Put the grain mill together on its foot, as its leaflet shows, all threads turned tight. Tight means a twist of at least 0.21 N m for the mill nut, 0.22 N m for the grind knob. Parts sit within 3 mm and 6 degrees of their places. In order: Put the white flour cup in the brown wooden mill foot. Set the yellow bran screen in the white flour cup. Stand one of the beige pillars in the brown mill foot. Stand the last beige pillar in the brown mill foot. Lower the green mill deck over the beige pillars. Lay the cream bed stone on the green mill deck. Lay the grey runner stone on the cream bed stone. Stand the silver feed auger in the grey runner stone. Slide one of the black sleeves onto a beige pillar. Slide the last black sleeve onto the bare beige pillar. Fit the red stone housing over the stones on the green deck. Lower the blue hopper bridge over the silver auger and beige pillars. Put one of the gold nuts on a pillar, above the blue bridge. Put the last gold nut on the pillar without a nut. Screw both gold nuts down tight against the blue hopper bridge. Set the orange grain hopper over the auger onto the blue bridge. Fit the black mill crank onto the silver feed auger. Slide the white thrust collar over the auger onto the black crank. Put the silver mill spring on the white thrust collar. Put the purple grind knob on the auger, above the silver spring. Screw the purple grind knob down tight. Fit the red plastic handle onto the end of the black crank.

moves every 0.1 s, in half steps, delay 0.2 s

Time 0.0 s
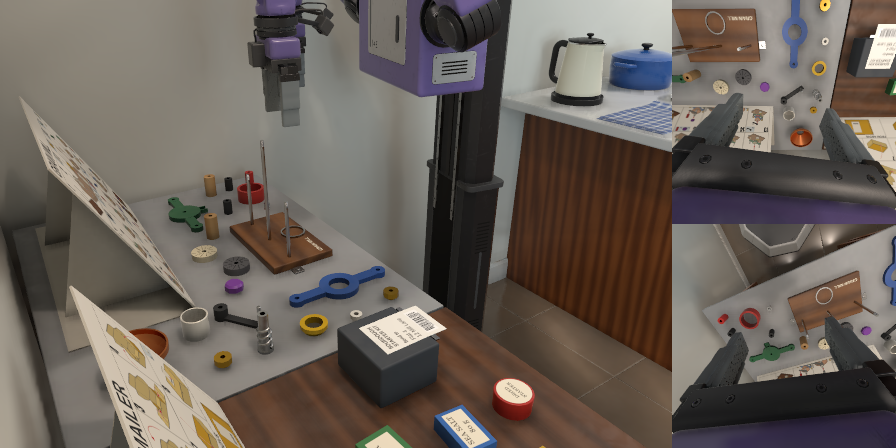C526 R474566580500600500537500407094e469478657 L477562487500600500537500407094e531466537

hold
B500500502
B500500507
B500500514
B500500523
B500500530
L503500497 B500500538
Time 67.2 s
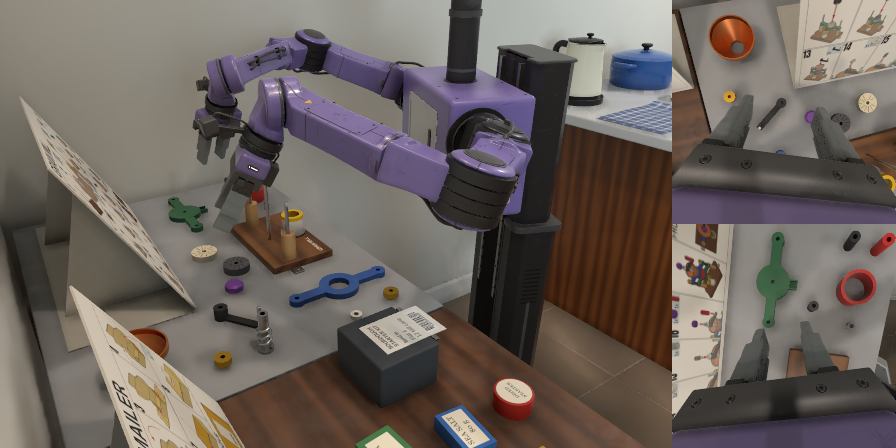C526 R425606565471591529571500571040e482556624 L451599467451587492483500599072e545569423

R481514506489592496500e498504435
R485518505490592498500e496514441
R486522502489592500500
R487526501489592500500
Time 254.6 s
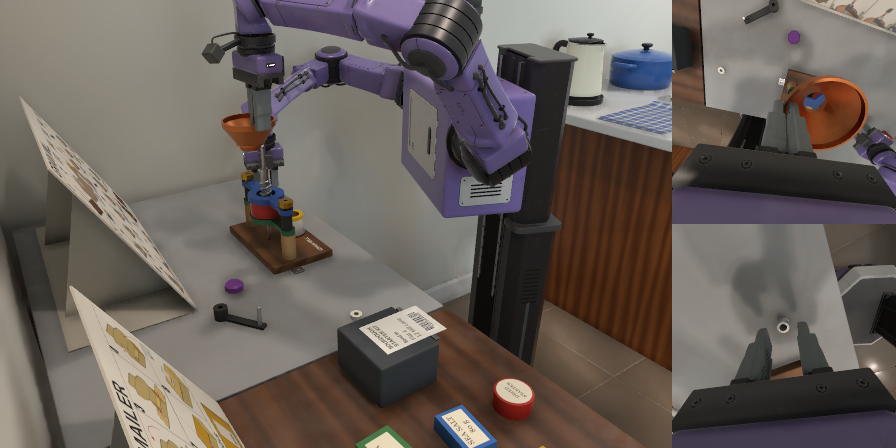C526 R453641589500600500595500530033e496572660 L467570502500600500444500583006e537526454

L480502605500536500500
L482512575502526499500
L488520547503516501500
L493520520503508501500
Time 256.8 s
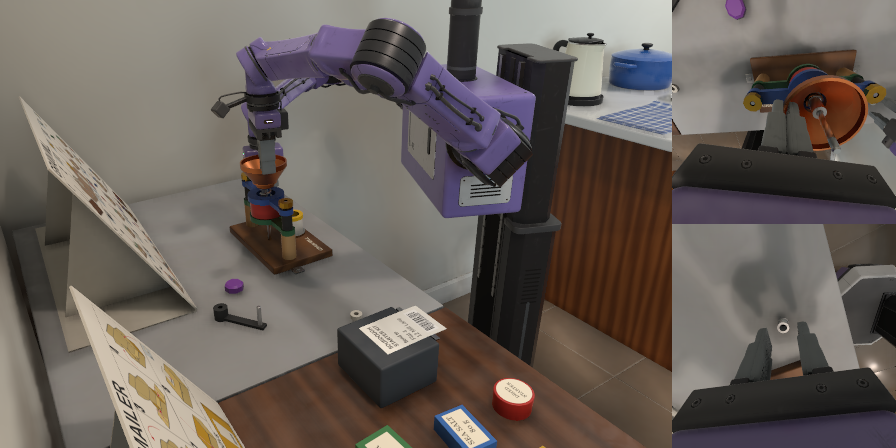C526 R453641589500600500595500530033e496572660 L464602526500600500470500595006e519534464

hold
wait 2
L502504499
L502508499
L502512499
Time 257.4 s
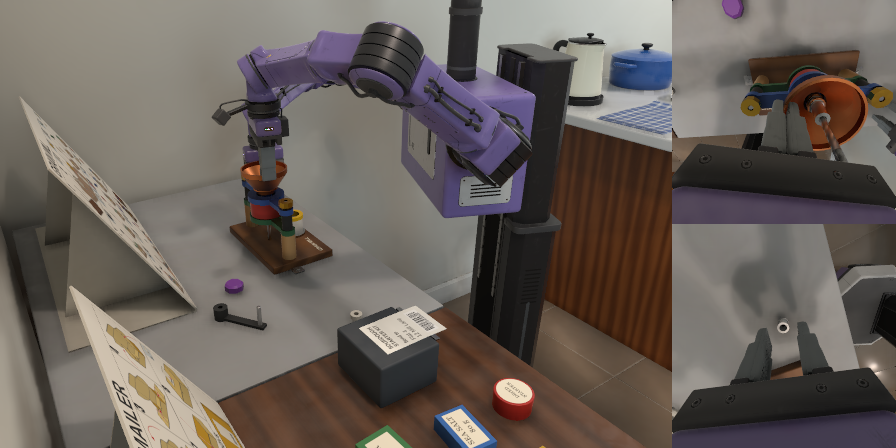C526 R453641589500600500595500530033e496572660 L464604526500600500470500595006e519535464

L500512500
L500512500
L501510502
L501508502
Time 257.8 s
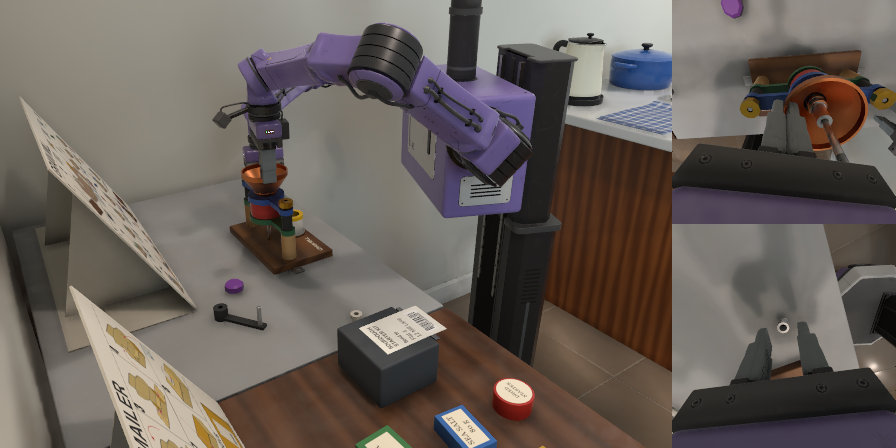C526 R453641589500600500595500530033e496572660 L464606526500600500470500595006e519535464

hold
L500500500
hold
hold
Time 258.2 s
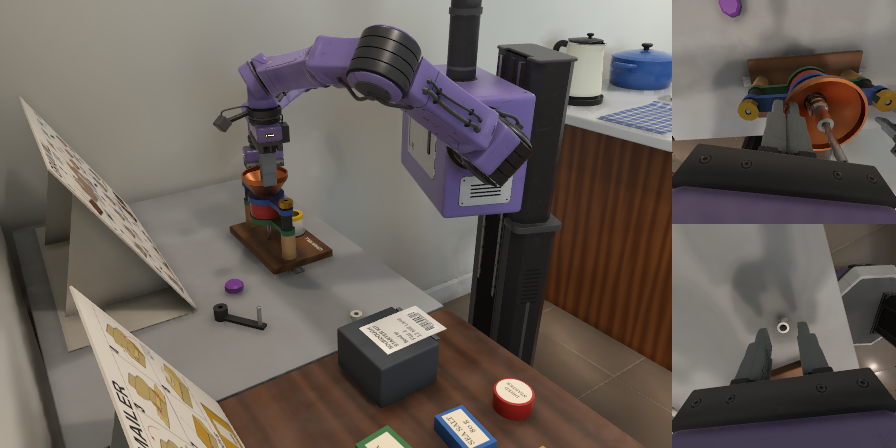C526 R453641589500600500595500530033e496572660 L464608526500600500470500595006e518536464

L500500500500500500512
hold
hold
hold
L500488500
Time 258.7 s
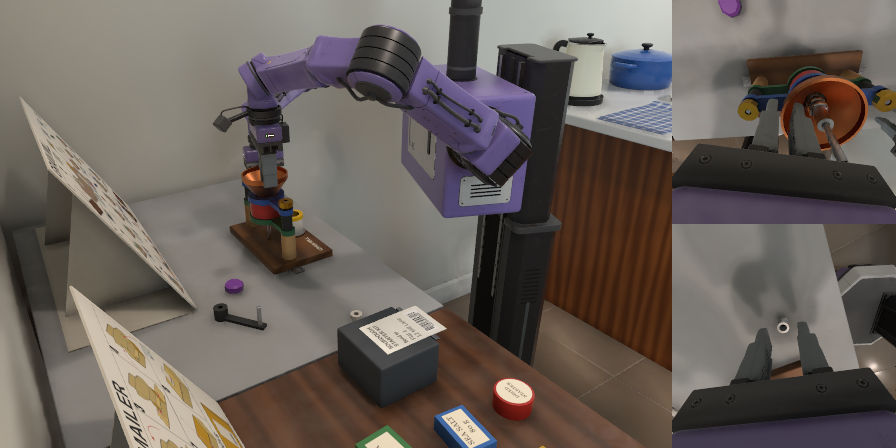C526 R453641589500600500595500530033e496572660 L464608526500600500470500595018e518536464

L502468499
L495448485500504500503
L489442459500512500500
L477452427500520500505e517510458
L467472399500528500500e516526441
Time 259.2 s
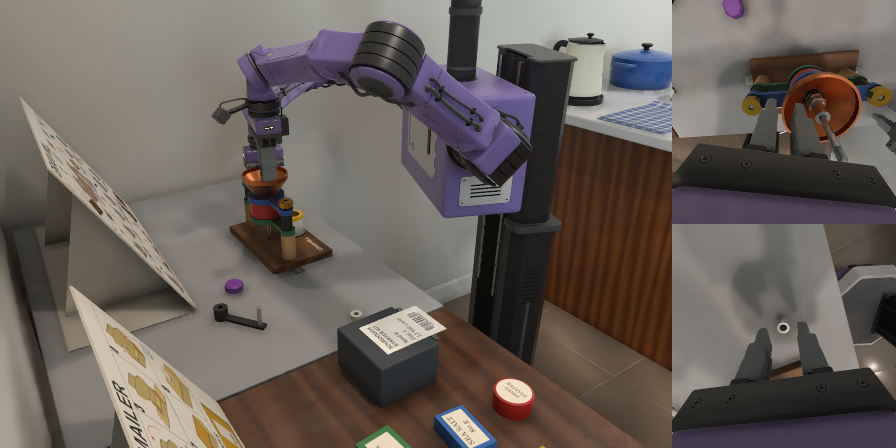C526 R453641589500600500595500530033e496572660 L464602525500600500471500596021e519534464

L462490381500532500505e513536435
L459498374498534501500e514538437
L461506373498536501504
L461514375498536501500
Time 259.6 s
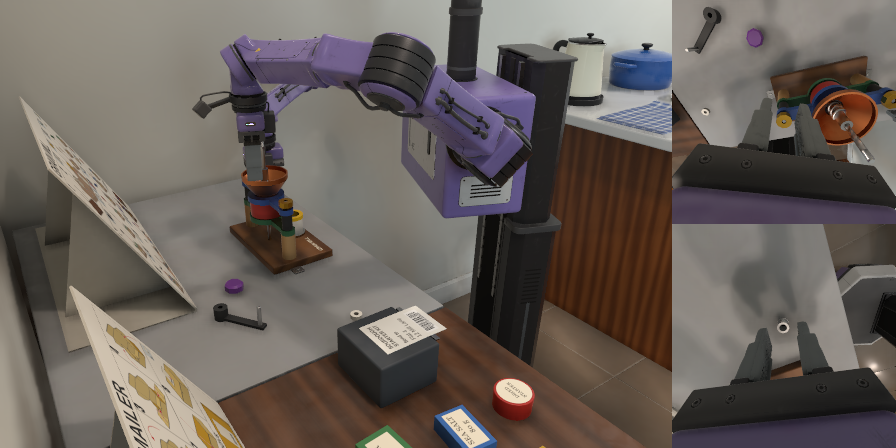C526 R453641589500600500595500530033e496572660 L459598509500600501486499599031e522537455

L463536383498538501503
L466560395498538501500
L471586412498540501500
L477604427498538501500
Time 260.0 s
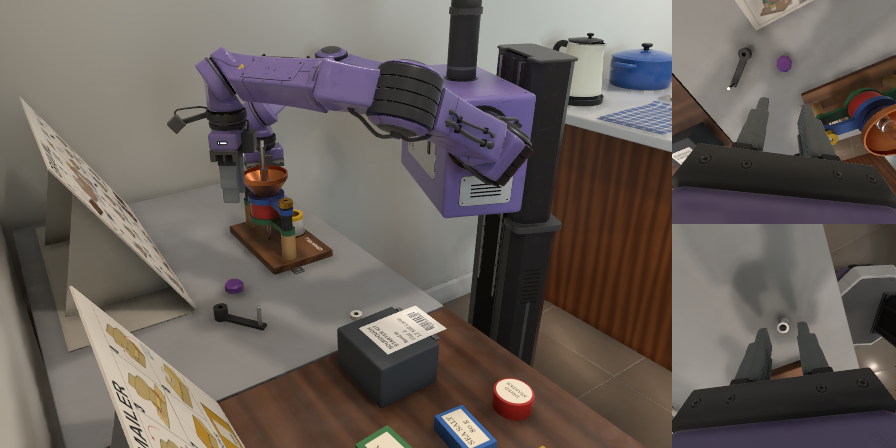C526 R453641589500600500595500530033e496572660 L452601489500600500507500600038e524544446

L480614439498536501504e494570470
L483618444500534500500e492570475
L484614448500534500500e493568479
L485604454500530500500e494558485
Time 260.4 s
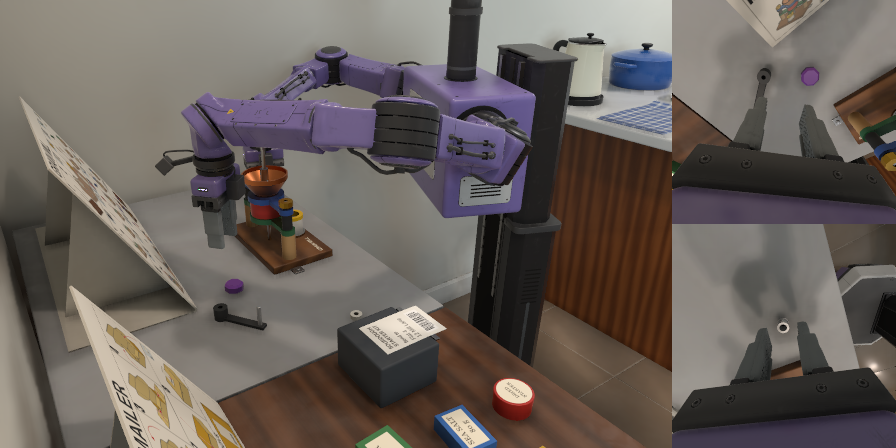C526 R453641589500600500595500530033e496572660 L448617476500600500529500596042e524554440

L489588464499524503500e495548489
L493570479499514503500
L496550491
L499528498500502500500
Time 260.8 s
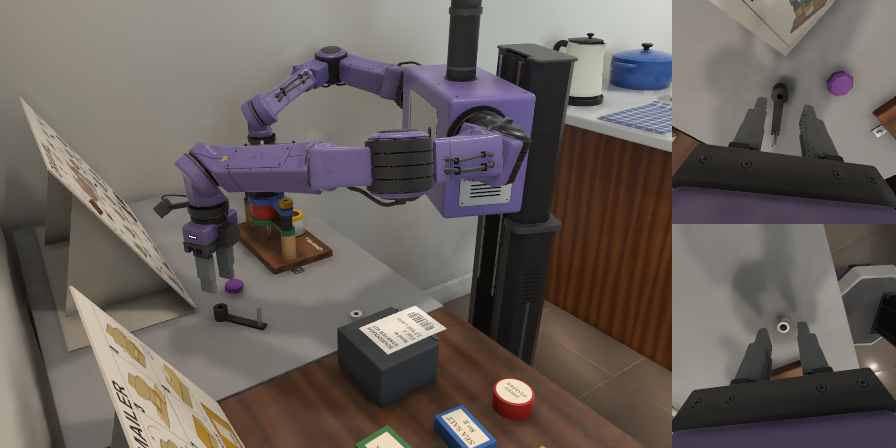C526 R453641589500600500595500530033e496572660 L446634469500600500544500590042e522565437

hold
L500502500
hold
hold
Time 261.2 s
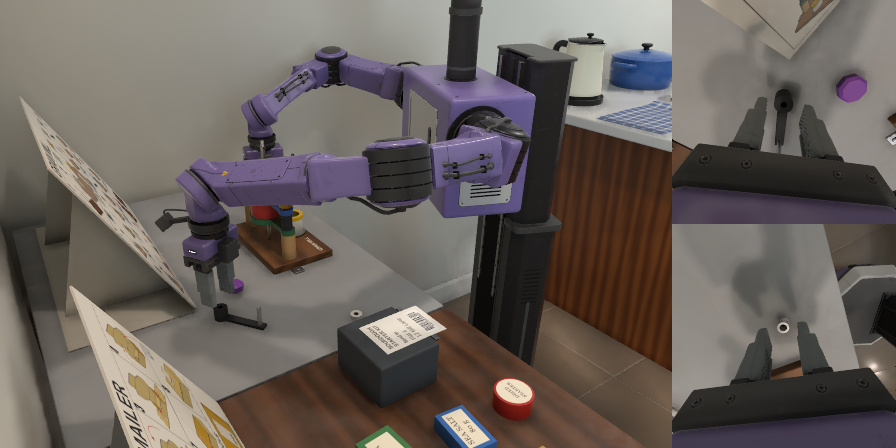C526 R453641589500600500595500530033e496572660 L445639468500600500546500589042e522568437

L502520499
L502540499
L504552498
L502546499
L500530500
hold
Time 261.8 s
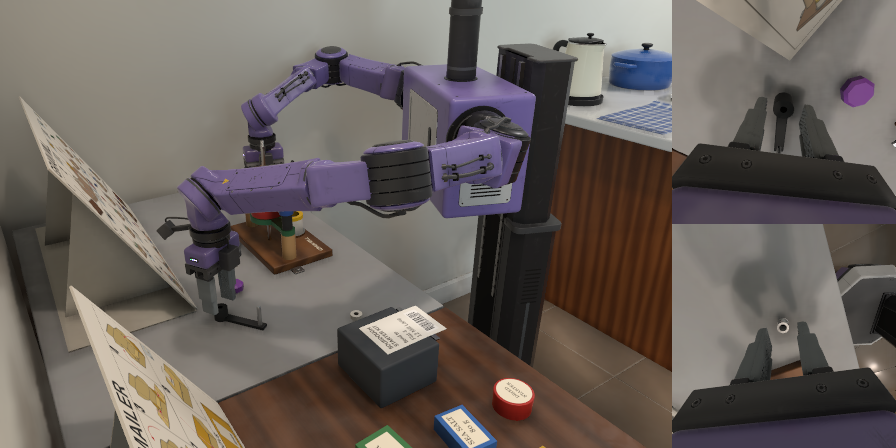C526 R453641589500600500595500530033e496572660 L446644468500600500546500589042e521570437

hold
L502500499500502500460
hold
hold
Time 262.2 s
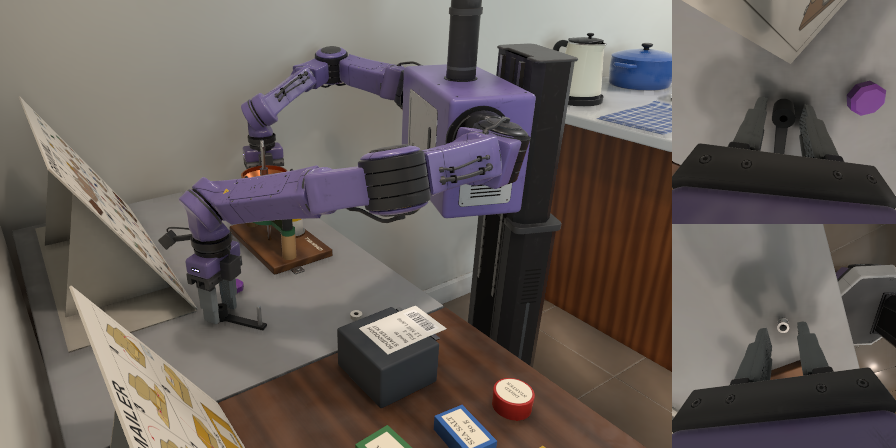C526 R453641589500600500595500530033e496572660 L445648468500600500546500589042e521571437

L500500500
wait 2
L500474500500498500500
L502444504500494500500
L501406513501476502500e512462497
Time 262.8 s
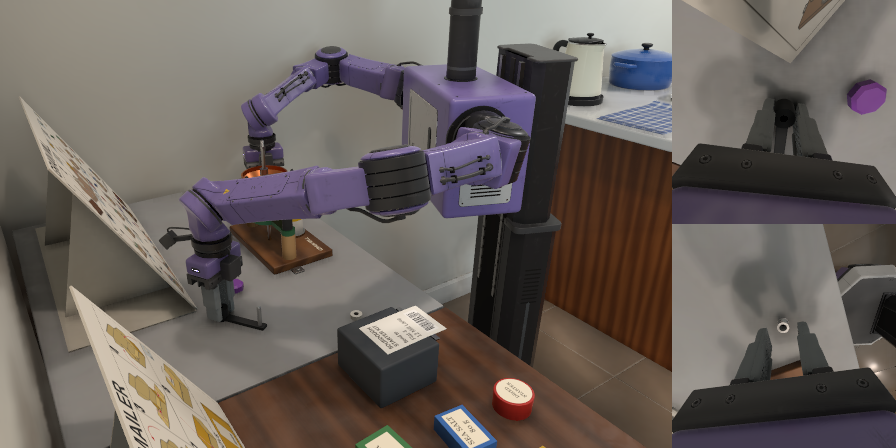C526 R453641589500600500595500530033e496572660 L446648468500600500547500588026e521571437

L504384524500456500500
L506370534500438500500
L508364538499430498500
L509362542502426499500
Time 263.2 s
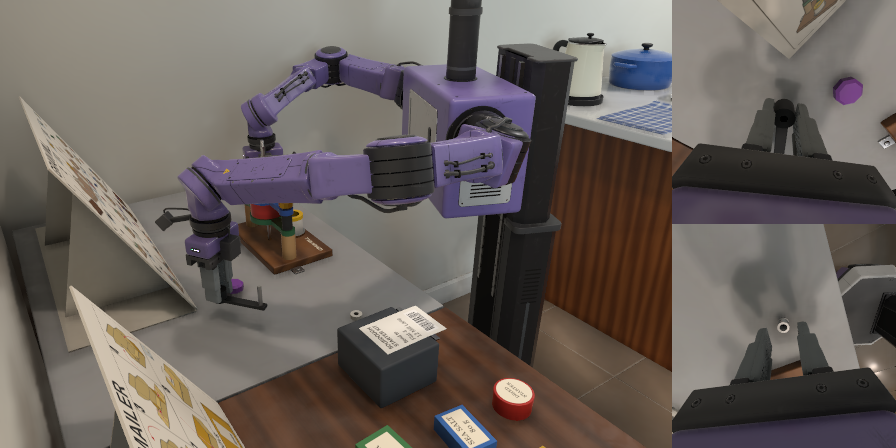C526 R453641589500600500595500530033e496572660 L446636469499600500537500593026e522566437

L507360543502424499500
L507360543502422499500e508422538
L507358541499422498500e506422545
L507360541499422498500e507424551
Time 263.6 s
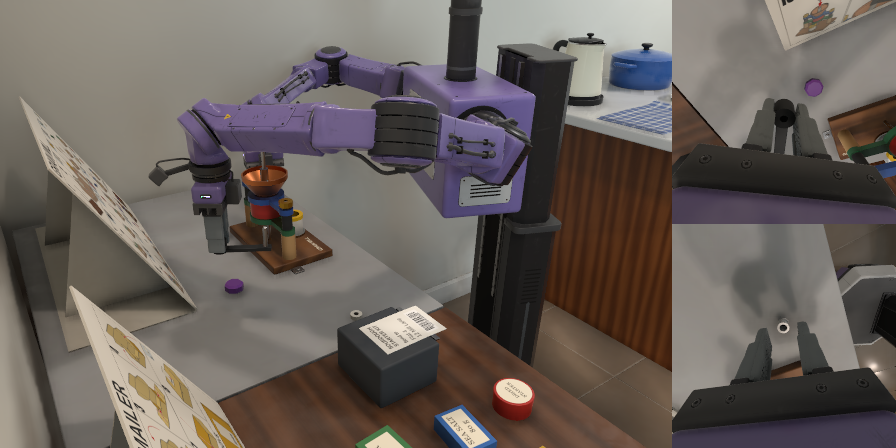C526 R453641589500600500595500530033e496572660 L447614476499600500497500600026e524553441

L507360543499422498500
L509362546502420499500
L510364552502420499500
L512380569500416500500
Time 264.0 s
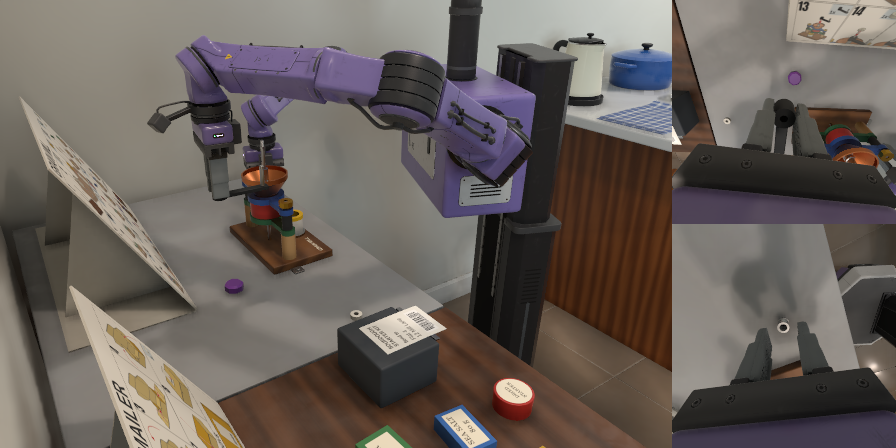C526 R453641589500600500595500530033e496572660 L448591483500600500454500589026e525540449

L515402591500414500500
L519434614500412500500
L521464630502414499500
L522496637502418499500e501470589
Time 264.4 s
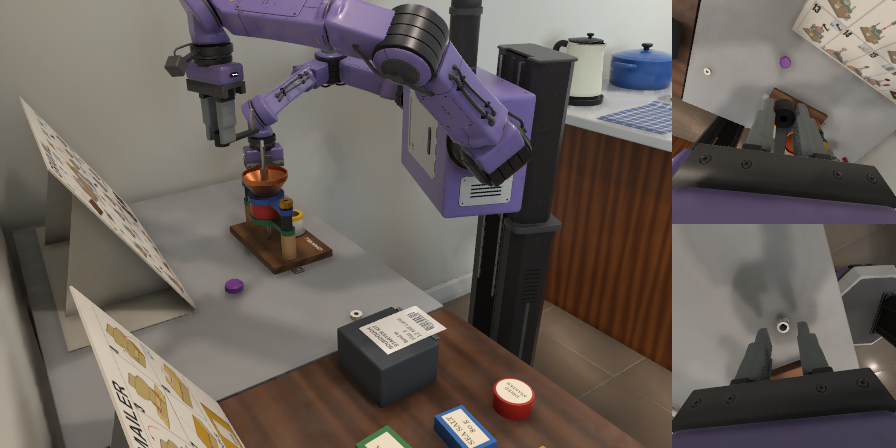C526 R453641589500600500595500530033e496572660 L450570493499600500418500557026e527528462

L522520637502420499500e500478585
L520542633502420499500
L520558627502422499500
L518568612502428499500
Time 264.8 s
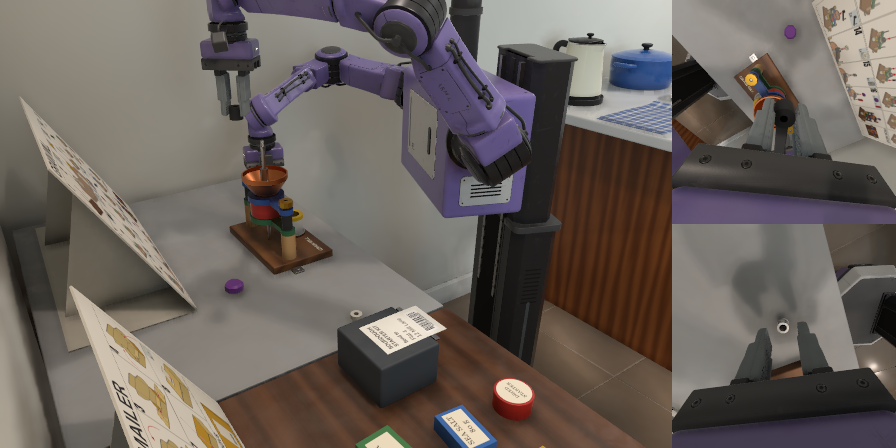C526 R453641589500600500595500530033e496572660 L454567515500600500401500513026e528521477

L515568596502436499500
L512558573503448501500
L510544554501462502500
L507526532501476502500
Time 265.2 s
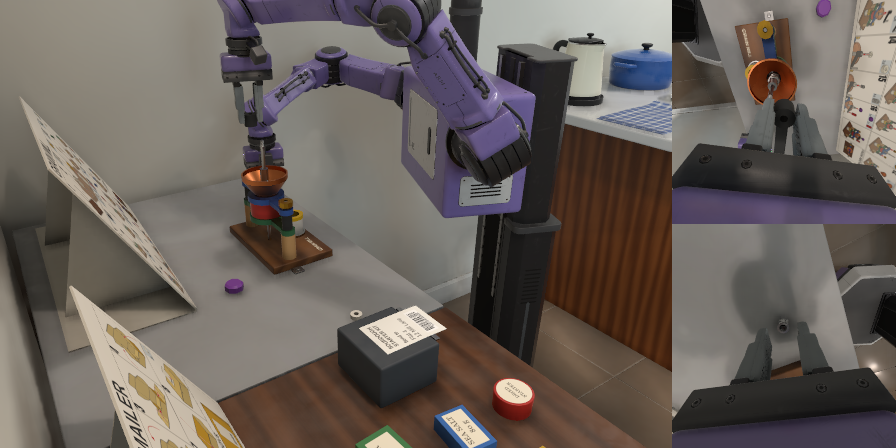C526 R453641589500600500595500530033e496572660 L457577535500600500404500470026e528520491

hold
hold
L500500500
hold
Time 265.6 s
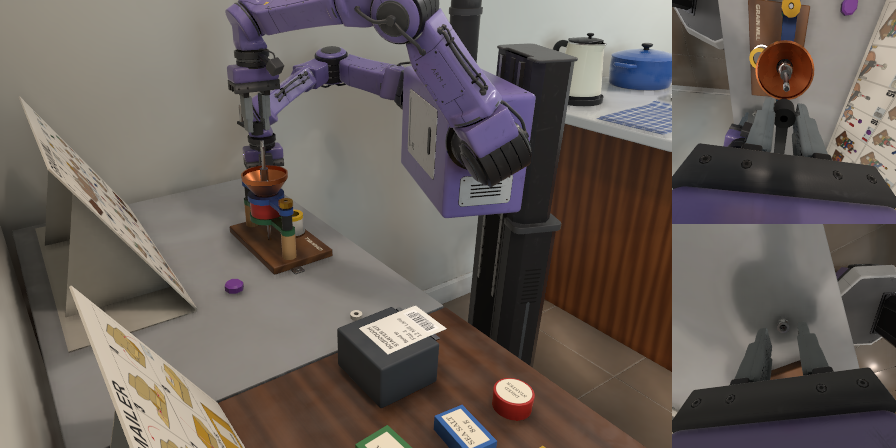C526 R453641589500600500595500530033e496572660 L458583542499600500411499454026e529520497

hold
L506502489499502498500
L514504477501504497500
L517504469
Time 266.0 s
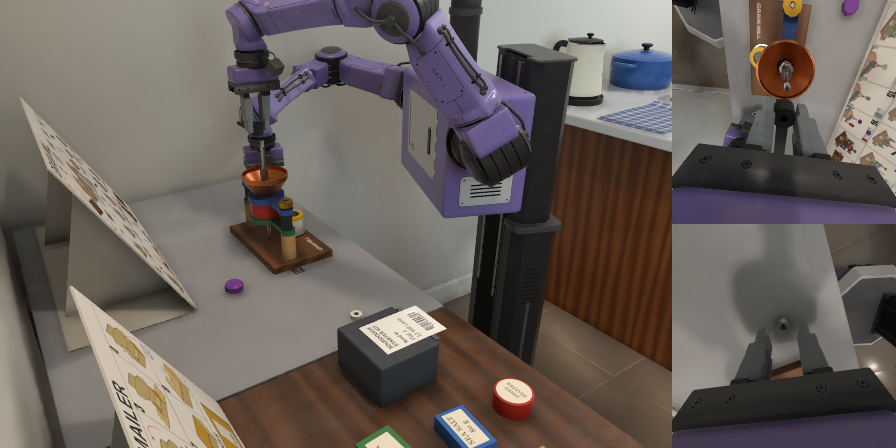C526 R453641589500600500595500530033e496572660 L458583542499600500412499453026e529520497

L516504471500504500500
L509502481
hold
hold
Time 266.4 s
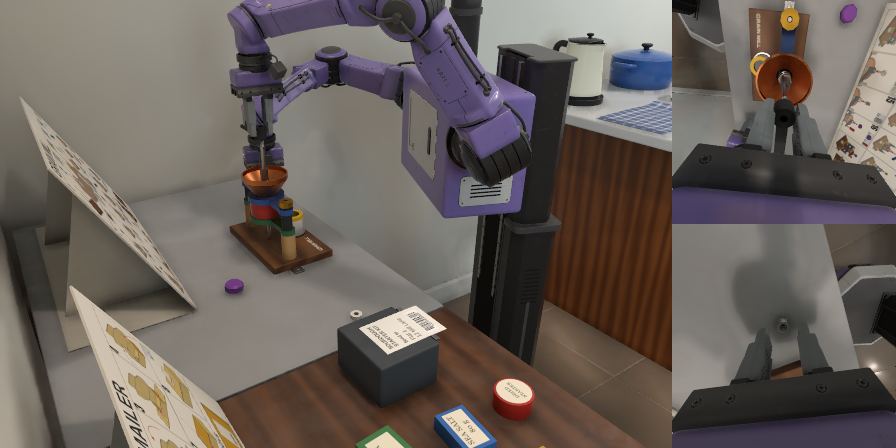C526 R453641589500600500595500530033e496572660 L460584537500600500411500455026e530518493

hold
hold
L502500499
L502504499
L502508499502498499500
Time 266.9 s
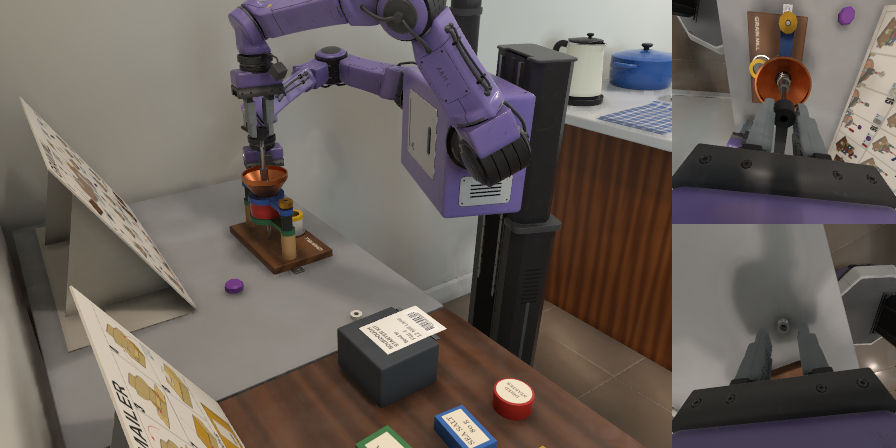C526 R453641589500600500595500530033e496572660 L460584537500600500410500456026e531518492

L502510499
L500510500
L500512500
L500512500
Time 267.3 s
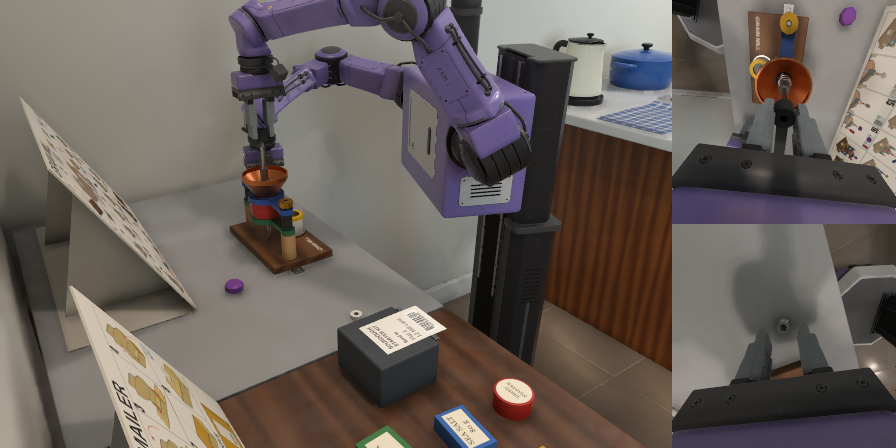C526 R453641589500600500595500530033e496572660 L461585537500600500411501455026e531518492

L500512500
L500512500
L501512497
L502512499
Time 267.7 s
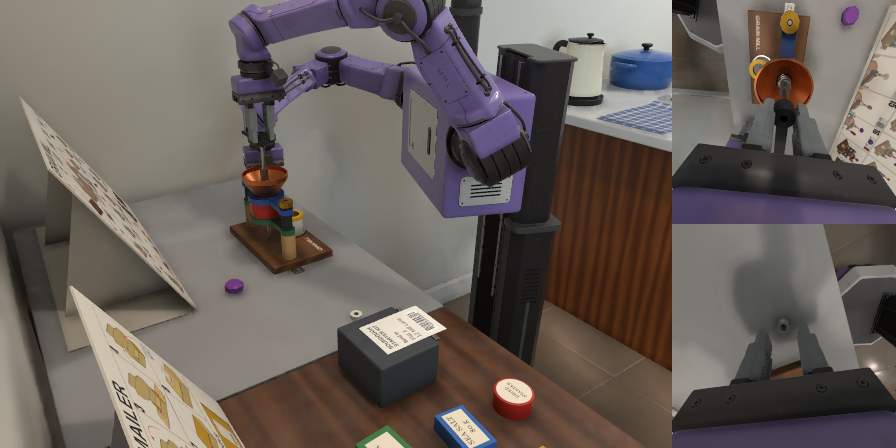C526 R453641589500600500595500530033e496572660 L461587537501600500411501455026e531518492

hold
hold
hold
hold
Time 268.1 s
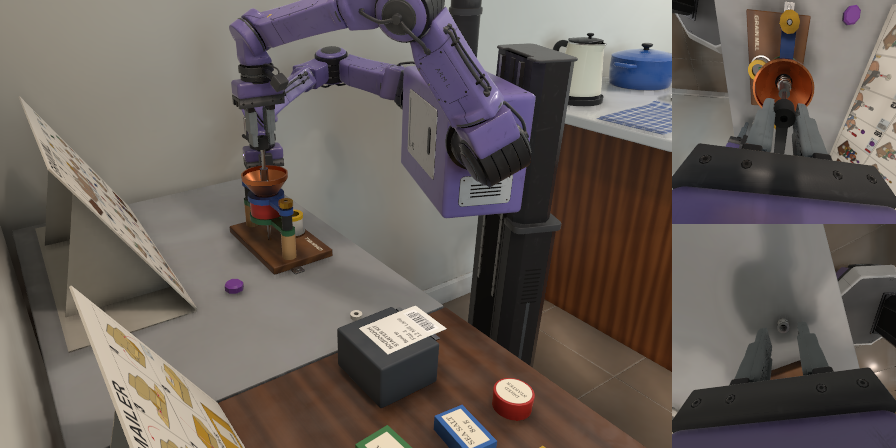C526 R453641589500600500595500530033e496572660 L461589537500600501411501455026e530519492

L500518500
L499536498499500503500
L499550498
L499552498
L502544499
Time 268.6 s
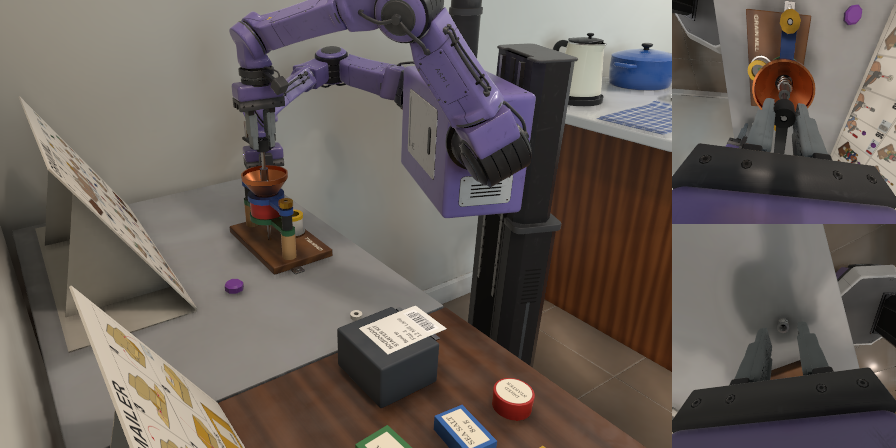C526 R453641589500600500595500530033e496572660 L461592537500600500411501455026e530519492

L500534500500502500500
L500520500
hold
hold
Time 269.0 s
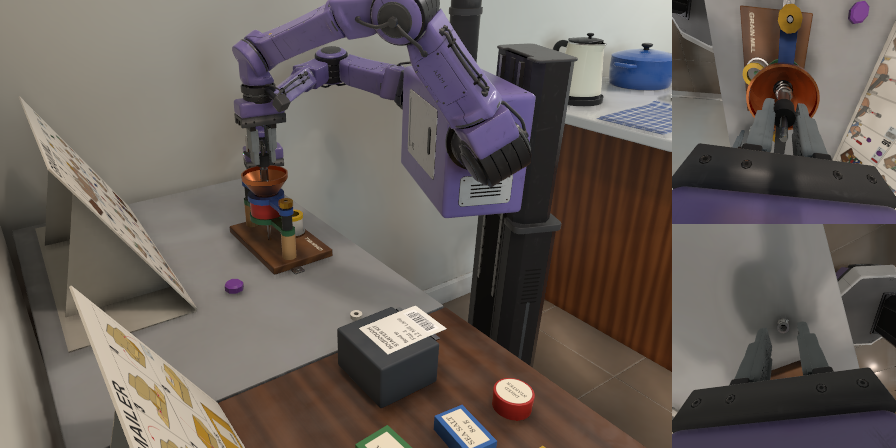C526 R453641589500600500595500530033e496572660 L461599536499600500411500455026e528520493

hold
L502500499500500500511
L502496499
L502476499
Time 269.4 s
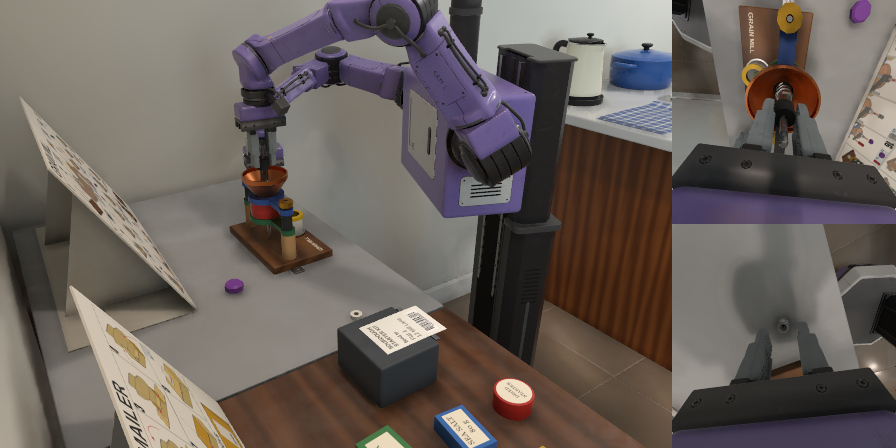C526 R453641589500600500595500530033e496572660 L460601536500600500410500456026e528520493

L500450500
L500414500
L504396494502502499500
L520408472505518502500
